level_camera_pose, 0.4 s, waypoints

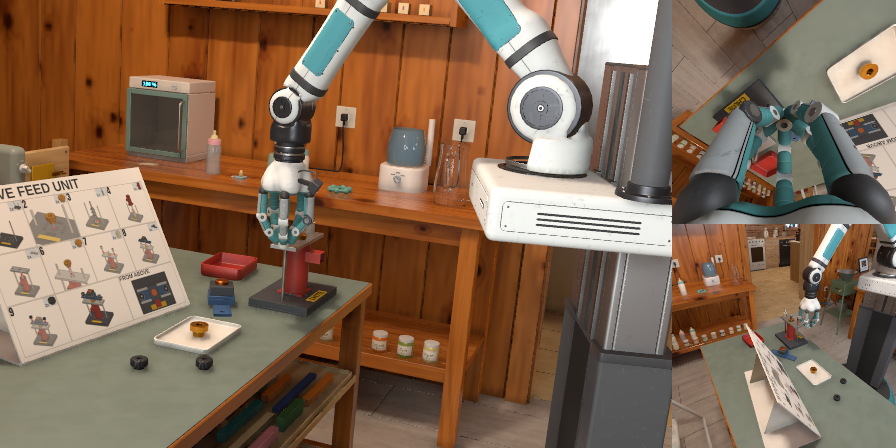R -69 392 1618, 1 100 0, -94 1 34, 14, tips 0 -14 146, 13 -5 146, 8 13 147, -9 13 146, -14 -5 146. Camera 565, 2 22 98, 100 -8 0
R483598655501600500406501534014t500500500i500500500m500500500r500500500l500500500

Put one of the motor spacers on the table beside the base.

R483621650500600500406500534000t500516490i480507487m489480485r510480486l521507485
